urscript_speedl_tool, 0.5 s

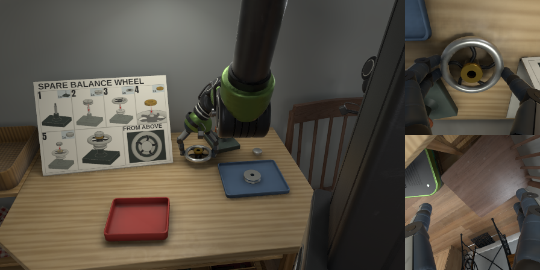R 493 520 770, 0 100 0, 37 0 93, 126, tips 0 -75 146, 12 74 147, -12 74 147. L -5 603 853, 0 100 0, -100 0 -3, 90, tips 0 52 145, 12 -54 147, -12 -54 146. Base. Camera 640, 1 53 85, 100 -2 0

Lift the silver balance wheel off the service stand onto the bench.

speedl(in_tool([0.000, 0.000, 0.000, 0.00, 0.00, 0.00]), a=5) # right
rq_move(0) # right
set_thumb([0.000, 0.000, 0.000]) # right
set_index([0.000, 0.000, 0.000]) # right
set_middle([0.000, 0.000, 0.000]) # right
speedl(in_tool([0.001, 0.000, 0.011, 0.00, 0.00, 0.00]), a=5) # left
rq_move(60) # left
set_thumb([0.000, 0.082, 0.009]) # left
set_index([0.000, -0.068, 0.004]) # left
set_middle([0.000, -0.070, 0.004]) # left
set_base([0.000, 0.000, 0.000])
